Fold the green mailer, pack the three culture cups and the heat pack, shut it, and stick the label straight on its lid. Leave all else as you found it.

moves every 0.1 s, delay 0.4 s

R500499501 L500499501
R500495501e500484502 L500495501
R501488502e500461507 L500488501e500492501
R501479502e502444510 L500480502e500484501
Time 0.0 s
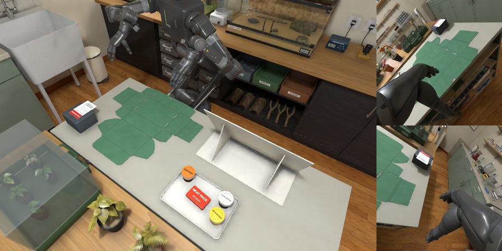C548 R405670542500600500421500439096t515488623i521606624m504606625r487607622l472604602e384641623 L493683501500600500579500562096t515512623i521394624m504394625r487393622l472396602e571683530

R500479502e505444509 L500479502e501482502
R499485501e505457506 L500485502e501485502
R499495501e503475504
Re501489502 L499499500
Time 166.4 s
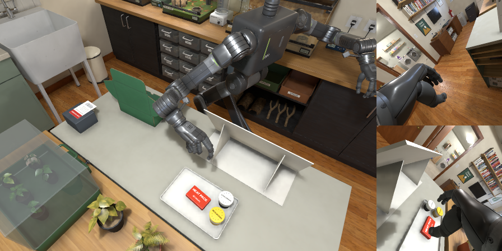C548 R518671365519593470581468452073t515503624i524591625m506591625r490540566l478539559e492667457 L716666455505597475485526596029t515475624i521431625m504430625r488430621l472428610e713646566

R536525460500494500500
R534524464500494499500
R523516476500496499500
R510507490
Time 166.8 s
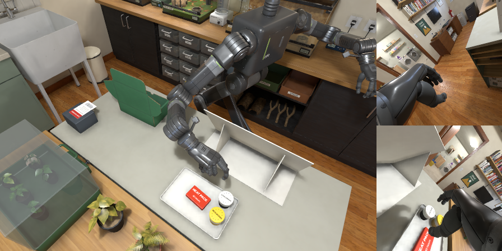C548 R531680349523593472585467458073t515503624i524591625m506591625r490540566l478539559e496666442 L716666455505597475485526596029t515475624i521431625m504430625r488430621l472428610e713646566

hold
hold
hold
hold
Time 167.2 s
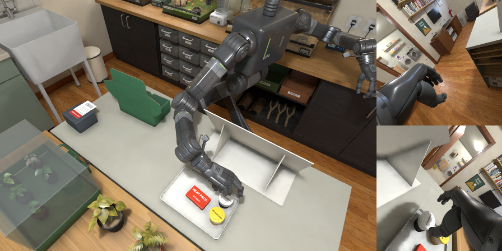C548 R540687339525593474587467463073t515503624i524591625m506591625r490540566l478539559e500664432 L716666455504597475485526596029t515475624i521431625m504430625r488430621l472428610e713646566

R501509499
R502519498
R502526498
R501527499
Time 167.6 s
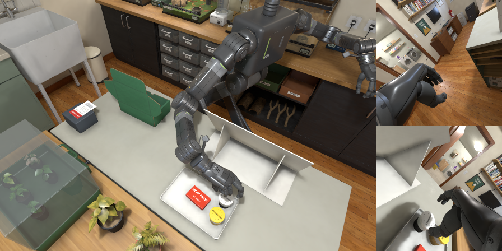C548 R540687339525593474587467463073t515503624i524591625m506591625r490540566l478539559e500665432 L716666455504597475485526596029t515475624i521431625m504430625r488430621l472428610e713646566

R500526500
R501524500
R501515500
hold
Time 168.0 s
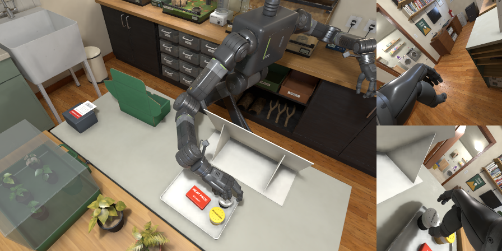C548 R540696338525593474587467463073t515503624i524591625m506591625r490540566l478539559e503667433 L716666455504597475485526596029t515475624i521431625m504430625r488430621l472428610e713646566

hold
Rt500503500i500497500m500497500
Rt500505500i500495500m500495500
R501500500m500495500
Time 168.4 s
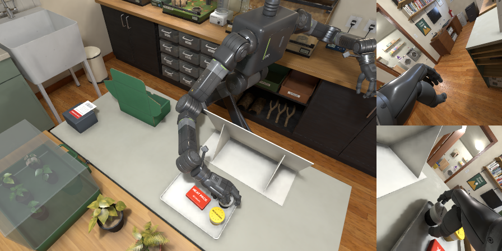C548 R540702338525593474587467463073t515503624i524591625m506591625r490540566l478539559e505670433 L716666455504597475485526596029t515475624i521431625m504430625r488430621l472428610e713646566

Rt500504500i499499500m500498500
Rt501508500i499497500m500497499r500500498l501501498
Rt500504500i500495500m500495500r500501500l501500500
Rt500503500
Rt500502500i500499500m500499500r500500501
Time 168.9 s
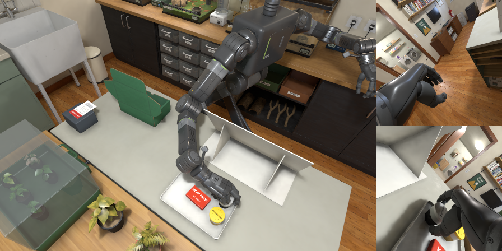C548 R540703338525593474587467463064t515508624i524586625m506586625r490540566l478539559e505670433 L716666455504597475485526596029t515475624i521431625m504430625r488430621l472428610e713646566

Rt500508500i500498500m500497500r500500498l500500499
Rt500511499i500496500m500495499r500500497l500500497
hold
Rt500509499i500495500m500493499r500500497l501500497
Ri499495499m500493499r500500497
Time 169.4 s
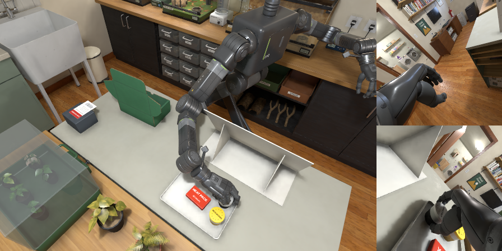C548 R540703338525593474587467463055t515512624i524582625m506582625r490541566l479539559e505670433 L716666455504597475485526596029t515475624i521431625m504430625r488430621l472428610e713646566

Rm500493499l501501498
Rt500510499r500500497l500500498
Ri500497500l500500498
hold
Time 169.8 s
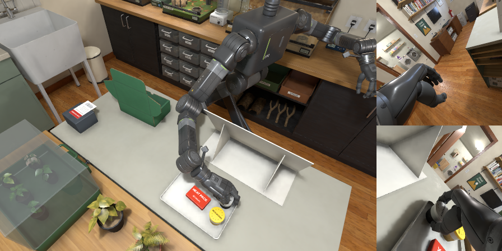C548 R540703338525593474587467463048t515517624i524579626m506580625r490540562l479539556e505670433 L716666455504597475485526596029t515475624i521431625m504430625r488430621l472428610e713646566

Rr500501498l500501498
hold
hold
R500477500r499501499l500501499e491491499
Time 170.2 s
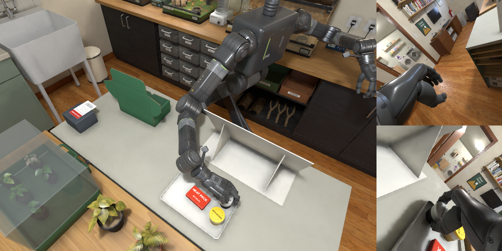C548 R540703338525593474587467463047t515517624i524578625m506580625r490540559l479539553e505670433 L716666455504597475485526596029t515475624i521431625m504430625r488430621l472428610e713646566

R500456501e486484497
R499446502e484481497
R497454506t501510499r500501499l500501500
R490463513500502500500
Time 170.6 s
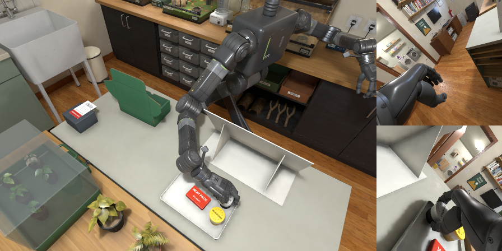C548 R540701338525593474587467463047t515517624i524578625m506580625r490541557l479541552e504669433 L716666455504597475485526596029t515475624i521431625m504430625r488430621l472428610e713646566

R482468522500504500500
R473473532500505501500
R468475539499506501500
R466479543499506501500
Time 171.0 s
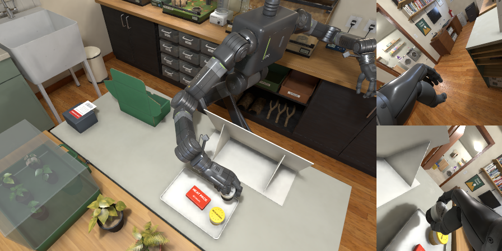C548 R539682340524593473587467463047t515517625i524578625m506580625r490542556l478542551e498663433 L716666455504597475485526596029t515475624i521431625m504430625r488430621l472428610e713646566

R465482545500507501500
R465484545500507501500
R465485546500507501500
R466487546500506501500
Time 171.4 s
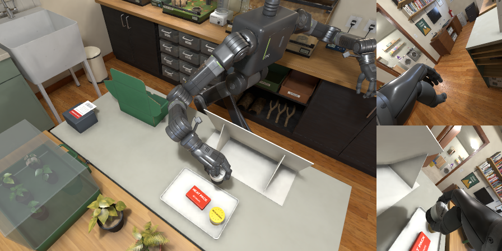C548 R528674352522593471584467457047t516517625i524578625m506580625r490542556l478542551e494664443 L716666455504597475485526596029t515475624i521431625m504430625r488430621l472428610e713646566

R467487547500506501500
R470488547500505501500
R472487548500505501500
R476488550500504501500
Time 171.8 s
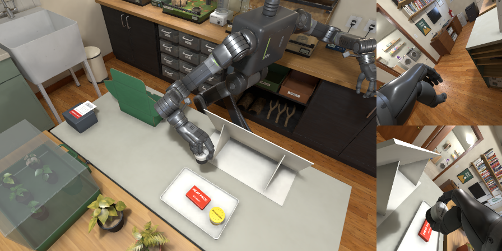C548 R513667372517593468580468449047t516517625i524578625m506580625r490542556l478542551e492668462 L716666455504597475485526596029t515475624i521431625m504430625r488430621l472428610e713646566

R479488552500504501500
R482488555500503501500
R484489555500503501500
R485490556
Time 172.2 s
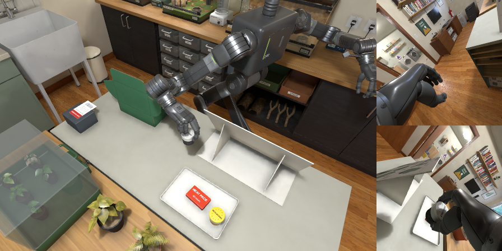C548 R501662391514593466576468443047t516517625i524578625m506580625r490542556l478542551e493670477 L716666455504597475485526596029t515475624i521431625m504430625r488430621l472428610e713646566

R486490556501503500500t499510498r500501499
R484491555501503500500
R482492554500504501500
R479494551500504500500
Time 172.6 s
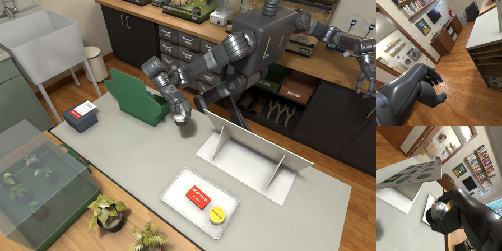C548 R495658410511593465574469440047t516517625i524578625m506580625r490542556l478542551e495670488 L716666456504597475485526596029t515475624i521431625m504430625r488430621l472428610e713646566

R476496548500505500500
R471498542500506500500
R467501536500507500500
R464507532501510499500
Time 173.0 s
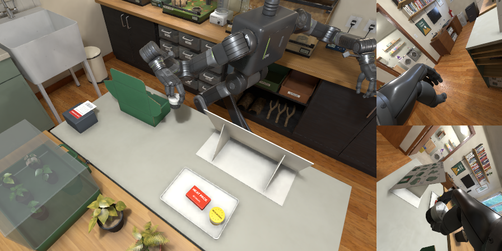C548 R488655432508593464572470437047t515517624i524578625m506580625r490543556l478542551e500668502 L716666456504597475485526596029t515475624i521431625m504430625r488430621l472428610e713646566

R463514530501513499500e510488524
R463522530501517498500e514491524
R462527530500520498500
R462532528500522498500
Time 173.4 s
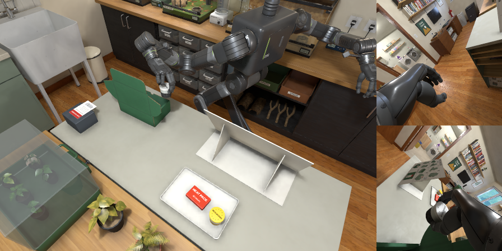C548 R475655450505593463564469430047t515517624i524578625m506580625r490543556l478542551e504664513 L716666456504597475485526596029t515475624i521431625m504430625r488430621l472428610e713646566

R462535526500523498500e513511501
R463537524501523497500e511514495
R466536521500522497500e508515491
R477524513500515498500e504510493
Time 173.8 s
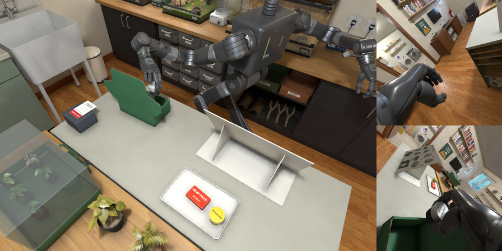C548 R460665462498593463544467416047t515517624i524578625m506580625r490543556l478542551e510663520 L716666456504597475485526595029t515475624i521431625m504430625r488430621l472428610e713646566

R491510505
R499500499
hold
hold
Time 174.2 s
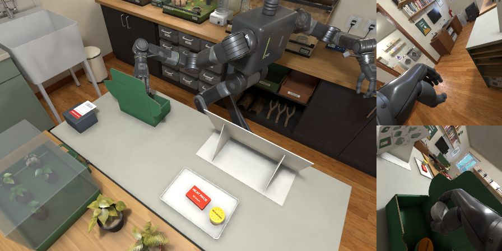C548 R447678471493593464518466408047t515517624i524578625m506580625r490543556l478542551e513668518 L716666456504597475485526596029t515475624i521431625m504430625r488430621l472428610e713646566

hold
hold
R500499498
Rt501510499
hold
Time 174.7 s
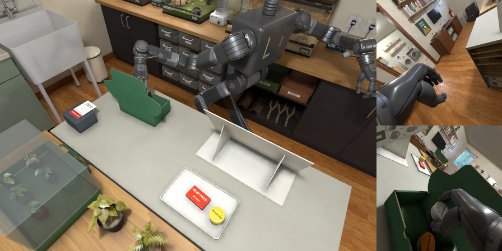C548 R446679471492593465517466407047t515517624i524578625m506580625r490543556l478542551e513668517 L716666456504597475485526596029t515475624i521431625m504430625r488430621l472428610e713646566

hold
R500518498
R500538498
R501548499
R501542499
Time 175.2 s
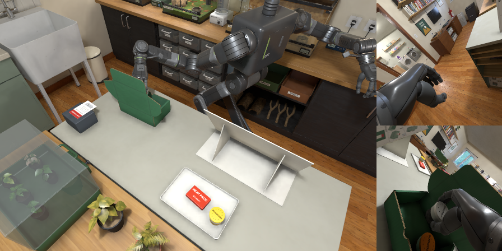C548 R446679470492593465517466407047t515517624i524578625m506580625r490543556l478542551e513668517 L716666456504597475485526596029t515475624i521431625m504430625r488430621l472428610e713646566

R501531499
R500523499
R500515500
R501511499
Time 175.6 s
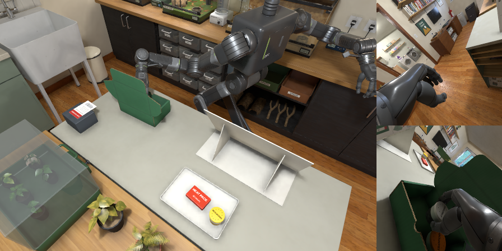C548 R446694470492593464517466407047t515517624i524578625m506580625r490543556l478542551e516673515 L716666456504597475485526596029t515475624i521431625m504430625r488430621l472428610e713646566

R501507499
R500505499
hold
Rt500508499i500498500m500496500
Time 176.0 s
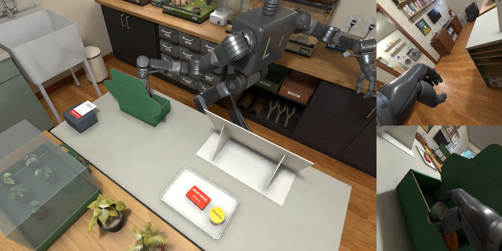C548 R446701470492593464517466407047t515517624i524578625m506580625r490543556l478542551e518674514 L716666456504597475485526596029t515475624i521431625m504430625r488430621l472428610e713646566

Rt500503500i500499500m500498500
Rt500499500i500501500m500501500
Rt500498500i500501500
Rt500498500i500502500m500502500
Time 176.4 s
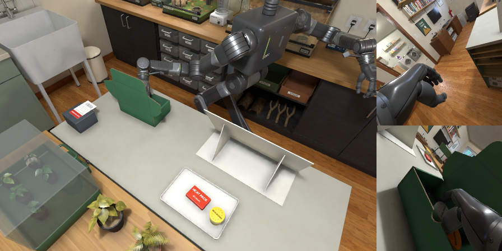C548 R446703470492593465517466407047t515517624i524579625m506580625r490543556l478542551e518675513 L716666456504597475485526596029t515475624i521431625m504430625r488430621l472428610e713646566

Rt500498500i500503500m500502500
Rt500498500m500503500
Rt500498500m500502500
Rt500497500i500501500m500502500
Rt500494500i500504500m500505500r500498504l501498503
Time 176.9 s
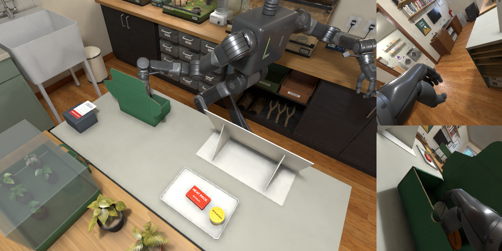C548 R446703470492593465517466407052t515515624i524580625m506582625r490543556l478542551e518675513 L716666456504597475485526596029t515475624i521431625m504430625r488430621l472428610e713646566

Ri500504500l500499503
Rt500496500r500498507l501498505
Rm500499500r500500504l500499503
Rr500500502
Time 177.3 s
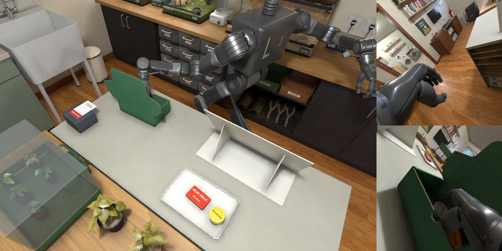C548 R446703470492593465517466407057t515512624i524583625m506585625r490543556l478542551e518675513 L716666456504597475485526596029t515475624i521431625m504430625r488430621l472428610e713646566

Rr500500502l500500502
hold
Rr500500502
Rr500500502l500500502
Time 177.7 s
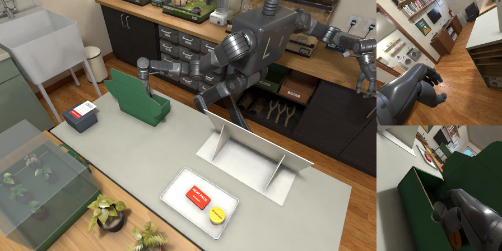C548 R446703470492593465517466407065t515507624i524586625m506587625r490541562l478540556e518675513 L716666456504597475485526596029t515475624i521431625m504430625r488430621l472428610e713646566

hold
Rl501500501
R501487499r500499501
R501466499e494493504
R500448499e490488507
R500442499e487485509
R502446498t500499500i500501500m500501500e487484509
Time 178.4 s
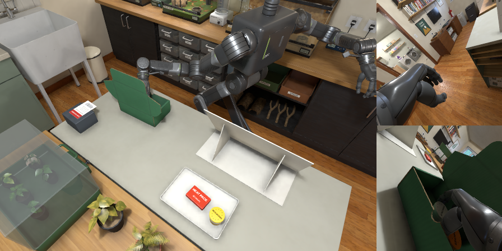C548 R446702470492593464517466407065t515507624i524586625m506587625r490541566l479540559e518674514 L716666456504597475485526596029t515475624i521431625m504430625r488430621l472428610e713646566

R505451496500499500500
R511456491499497500500i500502500
R519458484498495499500t500499500
R528459478497494499500t500498500m500501500
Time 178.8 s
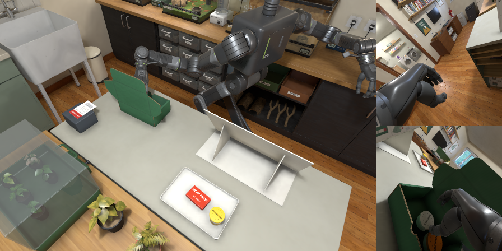C548 R447681470492593465517466407065t515507624i524586625m506587625r490540566l479540559e514670517 L716666456504597475485526596029t515475624i521431625m504430625r488430621l472428610e713646566

R534462473497493499500
R538467471496492499500i500501500m500502500
R540469468496491498500e496504492
R540473467496491498500t500499500i500502500
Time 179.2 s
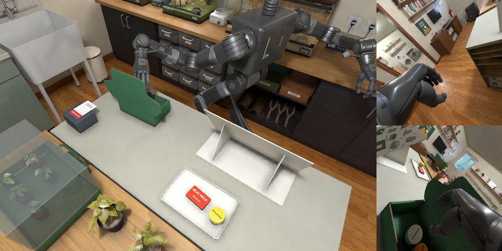C548 R453664465494592462522465409067t515506625i524588625m506588625r490540566l479540559e512666519 L716666456504597475485526596029t515475624i521431625m504430625r488430621l472428610e713646566

R541476465496490498500
R542479464496490499500t500498500m500501500
R542481463497490499500
R541486462498490499500i500501500m500502500
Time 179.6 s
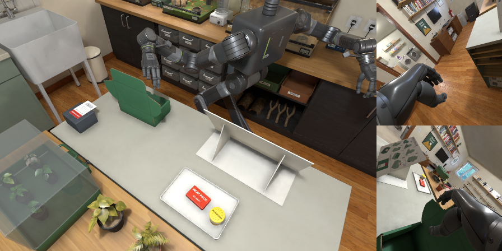C548 R469652453500591458531460414070t515505625i524589625m506590625r490540566l479540559e510667516 L716666456504597475485526596029t515475624i521431625m504430625r488430621l472428610e713646566

R539491462498490499500
R534496461499490499500m500501500e489507477
R528500458500490500500
R522505453501490500500
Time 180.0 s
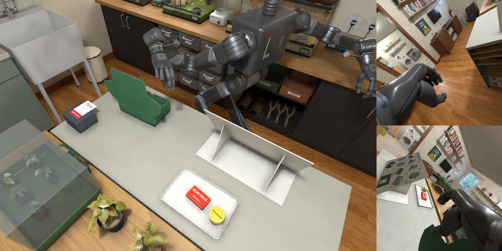C548 R485645439506589455542457420072t515503625i524590625m506591625r490540566l479540559e507668512 L716666456504597475485526596029t515475624i521431625m504430625r488430621l472428610e713646566

R517508449502489499500
R514511445502489499500
R511512443503489499500
R509514442503490499500
